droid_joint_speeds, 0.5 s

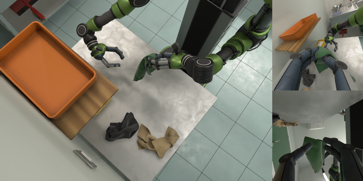R joints 32 10 52 76 -94 143, 406 -197 977, -32 92 -23, -94 -33 1, 29, tips 0 -24 145, 12 23 146, -12 23 147. L joints -9 -18 131 57 -107 9, 375 -16 1200, 47 -80 -38, -84 -28 -47, 0, tips 0 6 145, 12 -6 147, -12 -6 147. Torso joints 842. Base. Camera 729 210 2141, -21 -19 -96, -66 75 0

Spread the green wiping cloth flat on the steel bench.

[-0.01, 0.18, -0.39, -0.03, -0.09, -0.18, 0.76, 0.000, 0.000, 0.000, 0.000, 0.000, 0.000, 0.000, 0.000, 0.000, -0.11, 0.03, 0.00, -0.12, -0.04, -0.19, 1.00, 0.000, 0.000, 0.000, 0.000, 0.000, 0.000, 0.000, 0.000, 0.000, 0.000, 0.000, 0.000, 0.000]
